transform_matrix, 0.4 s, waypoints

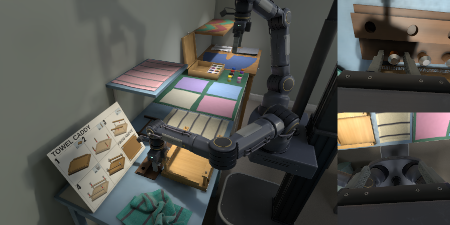R 309 -5 517, 0 0 -100, 0 -100 0, 110. L 536 410 21, 0 0 -100, 0 -100 0, 44. Base. Camera 188 1044 794, 35 -76 -54, -91 -42 0
right matrix: 1.000 -0.001 -0.002 0.309 -0.001 -1.000 -0.001 -0.005 -0.002 0.001 -1.000 0.517; gripper: 0.110
left matrix: 1.000 -0.003 -0.001 0.536 -0.003 -1.000 -0.003 0.410 -0.001 0.003 -1.000 0.021; gripper: 0.044
base: 0.000 0.000 0.000

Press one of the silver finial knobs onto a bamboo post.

right matrix: 1.000 0.000 -0.001 0.309 0.000 -1.000 0.000 -0.006 -0.001 0.000 -1.000 0.517
left matrix: 1.000 0.005 -0.003 0.536 0.005 -1.000 -0.005 0.410 -0.003 0.005 -1.000 0.021; gripper: 0.002
